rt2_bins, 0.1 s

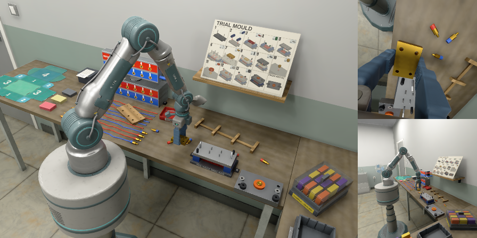R 492 -115 119, 5 1 -100, 97 23 6, 48. Camera -377 -811 1059, 62 51 -60, 65 -76 2

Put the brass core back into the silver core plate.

0 135 114 132 128 127 129 141
